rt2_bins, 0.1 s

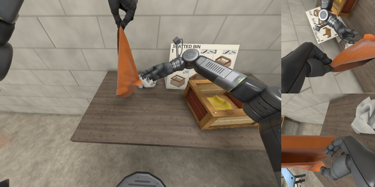R 564 0 194, -60 78 -16, 72 45 -52, 34, tips 15 22 124, 23 71 126, 6 71 125, -10 40 66, -22 39 60. L 557 91 407, 56 29 -78, -22 96 20, 0, tips 15 -43 125, 24 -50 126, 4 -47 125, -10 -43 56, -22 -42 51. Base. Head 3 35. Camera 164 4 467, 71 4 -71, 5 -100 -1

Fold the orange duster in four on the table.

0 126 131 127 128 128 128 164 128 128 128 128 128 128 128 128 128 128 128 128 128 128 128 128 128 128 128 128 128 255 128 128 128 128 128 128 128 128 128 128 128 128 128 128 128 128 128 128 128 128
